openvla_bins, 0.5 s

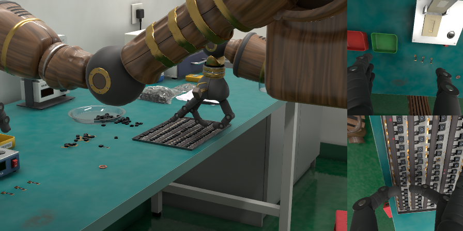R 100 34 1590, -5 95 29, -88 -18 44, 15, tips 0 -18 129, 23 103 129, 0 15 131, -23 103 129. L -385 38 1131, 0 96 27, 48 -24 84, 126, tips 0 76 145, 23 -74 147, 0 -74 147, -23 -74 147. Camera 485, 0 -96 -28

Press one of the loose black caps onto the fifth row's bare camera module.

120 127 133 132 126 133 28 128 128 128 128 128 128 128 128 128 128 128 128 128 128 128 128 128 128 255 128 128 128 128 128 128 128 128 128 128 128 128
